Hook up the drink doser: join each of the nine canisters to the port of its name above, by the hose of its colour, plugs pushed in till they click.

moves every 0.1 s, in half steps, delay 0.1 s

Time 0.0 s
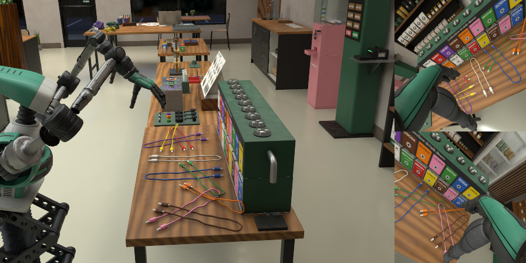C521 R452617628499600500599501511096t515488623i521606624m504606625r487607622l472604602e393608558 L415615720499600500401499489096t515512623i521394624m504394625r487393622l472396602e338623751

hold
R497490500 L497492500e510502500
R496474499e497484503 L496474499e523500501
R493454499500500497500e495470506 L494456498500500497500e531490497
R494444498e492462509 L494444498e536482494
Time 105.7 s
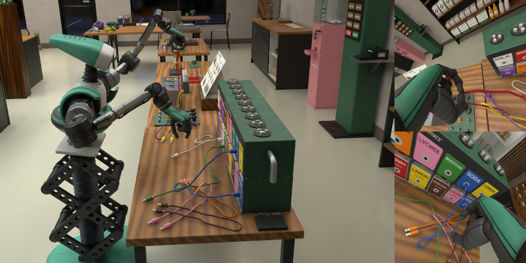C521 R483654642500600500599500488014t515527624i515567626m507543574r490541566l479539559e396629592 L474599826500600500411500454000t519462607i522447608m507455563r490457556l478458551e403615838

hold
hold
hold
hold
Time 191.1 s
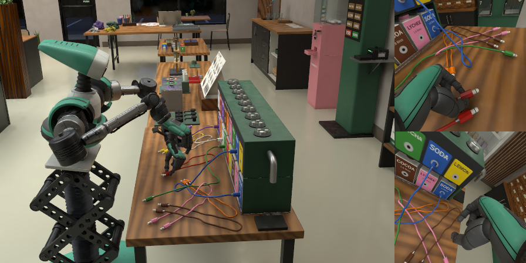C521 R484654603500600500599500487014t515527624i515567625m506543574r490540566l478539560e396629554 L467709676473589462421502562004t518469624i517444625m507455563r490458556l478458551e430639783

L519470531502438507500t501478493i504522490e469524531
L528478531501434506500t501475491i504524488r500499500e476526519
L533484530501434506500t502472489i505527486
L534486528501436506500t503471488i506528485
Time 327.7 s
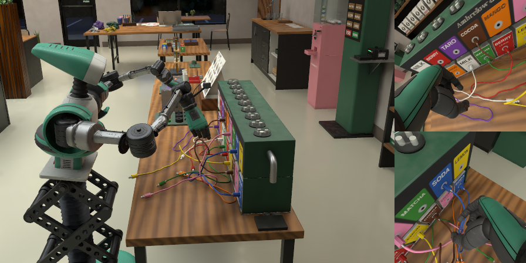C521 R507657645522587545539534415014t515527624i515567625m507543574r490540566l479539559e447630571 L478654748499600500403499476013t515473624i515433626m506456574r490460566l479461560e386631787

R461492372471440507500e435492397
R464494371471440504500e427498403
R465492373470440501500e418498408
R464492374470438499500e407502412
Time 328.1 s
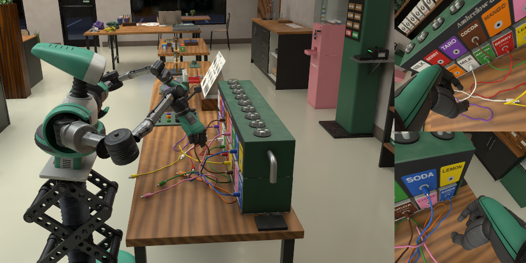C521 R498655619501595532571521433014t515527624i515567625m507543574r490540566l479539559e432630551 L478654748499600500403500476013t515473624i515433626m506456574r490460566l479461560e386631787

R464494374470438496500e396504419
R466494381470438493500e393506432
R470494392472442490500e395508444
R475498417475448490500e410502459
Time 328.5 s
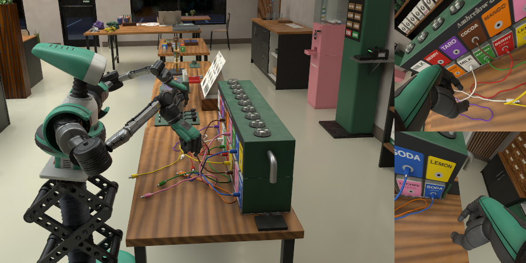C521 R490654591496600509595506470014t515527624i515567625m507543574r490540566l479539559e411630537 L478654748500600500403500476013t515473624i515433626m506456574r490460566l479461560e386630787

R482502441481460492500
R493496471489476494500
hold
hold
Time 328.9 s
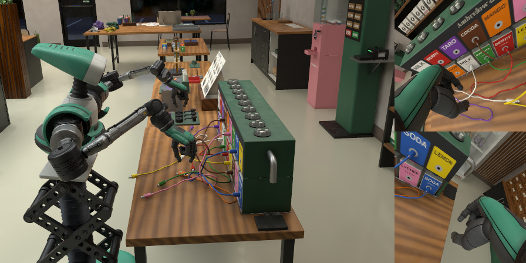C521 R488654583500600500599500489014t515527624i515567625m507543574r490540566l479539559e401631533 L478654748500600500403500476013t515473624i515433626m506456574r490460566l479461560e386631787

R500500500
hold
B500497500
B500488500
B500474499
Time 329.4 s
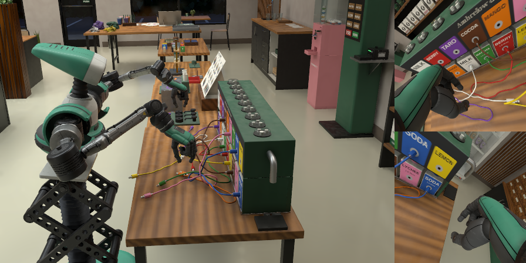C521 R488654582500600499599500488014t515527624i515567625m507543574r490540566l479539559e401631531 L478655747500600500403500476013t515473624i515433626m506456574r490460566l479461560e386631785

B500461499
B500451499
B500446499
B500445498
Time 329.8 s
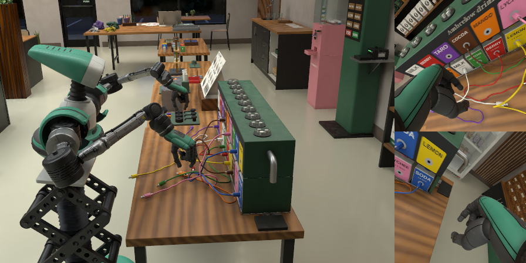C521 R489654566500600500599500488014t515527624i515567625m507543574r490540566l479539559e402631513 L479654731500600500403500477013t515473624i515433626m506456574r490460566l479461560e387631767

B500449498
B500457499
B500468500
B500481500
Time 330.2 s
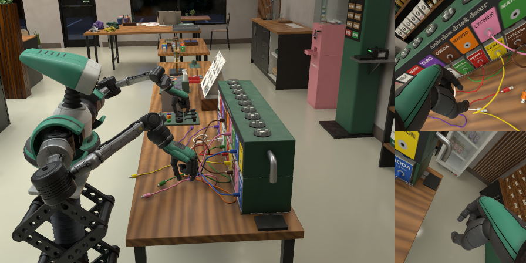C521 R490655545500600500599500488014t515527624i515567625m507543574r490540566l479539559e402631495 L481654710499600501403500477013t515473624i515433626m506456574r490460566l479461560e389631749

R498496509
B500499500
B500499500
B500497500
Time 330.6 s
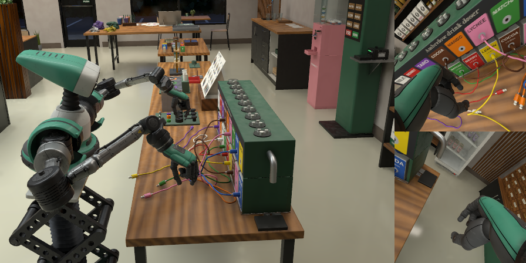C521 R490654543500600500599500488014t515527624i515567625m507543574r490540566l479539559e402631493 L481654708500600500403500477013t515473624i515433626m506456574r490460566l479461560e389631747

B500496499
B500495499
B500494500
B500493500
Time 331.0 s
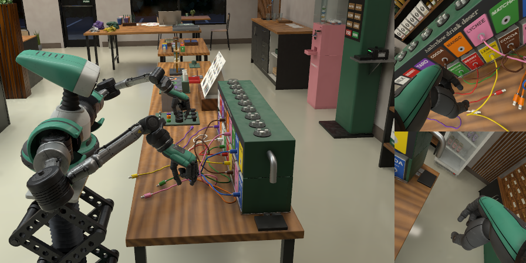C521 R490654540500600500599500488014t515527624i515567625m507543574r490540566l479539559e402631491 L481654705500600500403500477013t515473624i515433626m506456574r490460566l479461560e389631745

B500493500
B500492500
B500491500
B500490500
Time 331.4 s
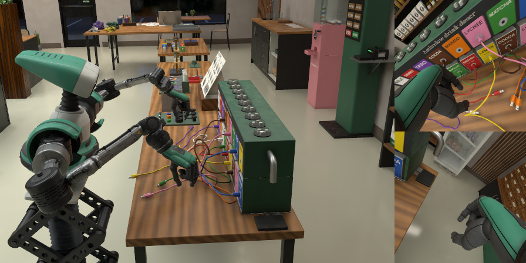C521 R490654537500600500599500488014t515527624i515567625m507543574r490540566l479539559e403631488 L481654702500600500403500477013t515473624i515433626m506456574r490460566l479461560e389631742

B500490500
B500490500
B500489499
B500489499
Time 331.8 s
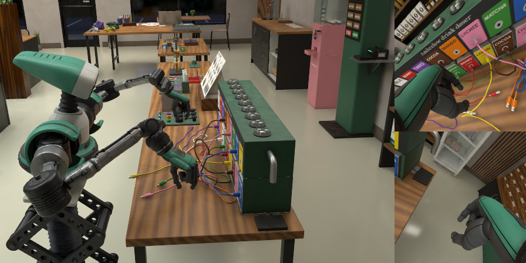C521 R490654534500600500599500488014t515527624i515567625m507543574r490540566l479539559e403631484 L481654698500600500403500477013t515473624i515433626m506456574r490460566l479461560e390631738

B500489500
B500489500
B500488500
B500488499
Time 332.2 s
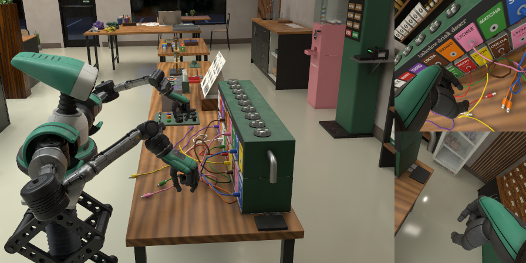C521 R490654529500600500599500487014t515527624i515567625m507543574r490540566l479539559e403631479 L482654694500600500403500477013t515473624i515433626m506456574r490460566l479461560e390631733

B500488500
B500489500
B500489500
B500490499
